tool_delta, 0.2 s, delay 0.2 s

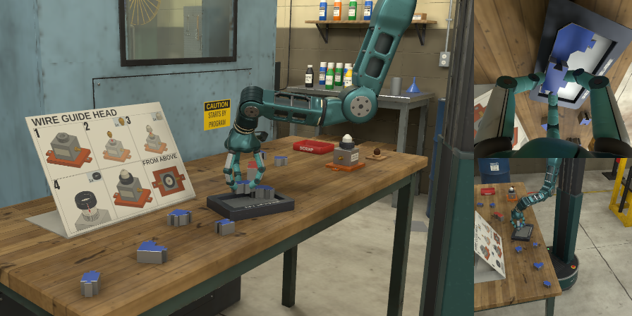R 19 396 1365, -1 100 -1, 31 -1 -95, 36, tips 0 -23 151, 24 14 151, -24 14 152. Base. Camera 460, 0 23 97, 100 -2 0

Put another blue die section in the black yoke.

R501500506500501499485t500518491i456485469m545484469 B500500500
